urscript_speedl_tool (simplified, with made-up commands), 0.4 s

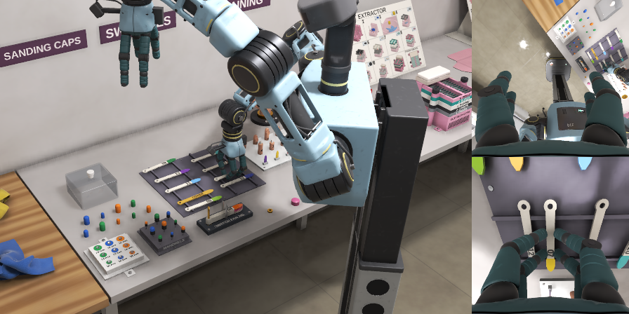R 18 1148 1662, 0 100 1, -58 0 81, 7, tips 19 -11 130, 19 12 131, -19 12 131, -19 -11 131. L -175 545 1158, 0 100 0, 8 0 100, 112, tips 19 66 131, 19 -66 131, -19 -66 131, -19 66 131. Base. Camera 1168, 2 55 84, 100 -3 0

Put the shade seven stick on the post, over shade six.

right: speedl(in_tool([0.099, -0.116, -0.094, 0.03, -0.03, 0.00]), a=5)
right: rq_move(255)
right: set_thumb([0.000, 0.000, 0.000])
right: set_index([0.000, 0.000, 0.000])
right: set_middle([0.000, 0.000, 0.000])
right: set_ring([0.000, 0.000, 0.000])
left: speedl(in_tool([0.000, 0.000, 0.000, 0.00, 0.00, 0.00]), a=5)
left: rq_move(0)
left: set_thumb([0.000, 0.000, 0.000])
left: set_index([0.000, 0.000, 0.000])
left: set_middle([0.000, 0.000, 0.000])
left: set_ring([0.000, 0.000, 0.000])
set_base([0.000, 0.000, 0.000])
